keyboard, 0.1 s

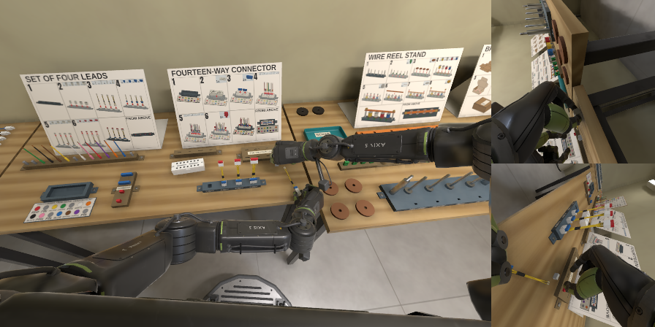R 123 563 446, -4 82 58, -100 0 -6, 11, tips 15 28 125, 15 66 126, 7 43 74, -10 41 66, -21 39 60. L 187 607 331, -25 54 80, -95 0 -30, 2, tips 15 -34 124, 16 -58 125, 7 -45 64, -10 -42 56, -22 -42 51. Base. Head 3 53. Camera 1420, 0 80 60, 100 0 0

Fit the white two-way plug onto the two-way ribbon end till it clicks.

R> x1 L> r1 s2 x2 thumb 1 -2 0 index 1 1 0
